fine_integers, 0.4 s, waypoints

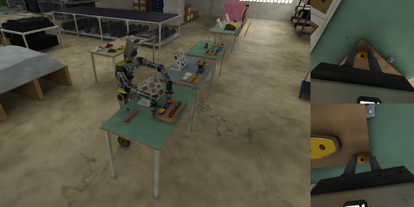R 557 -318 38, 2 0 -100, 9 -100 0, 35. L 546 102 34, -2 1 -100, 87 50 -1, 35. Base. Camera 1368 -1855 1313, -39 74 -54, 88 47 1
55670,-31754,3798,31382,1381,259,3542,54585,10179,3444,-15595,-27049,-32,3542,0,0,0

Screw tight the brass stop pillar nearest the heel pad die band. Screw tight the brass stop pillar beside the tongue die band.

55666,-31795,3775,31361,1499,300,42,54545,10175,3464,-15462,-27120,-3,42,1,4,0
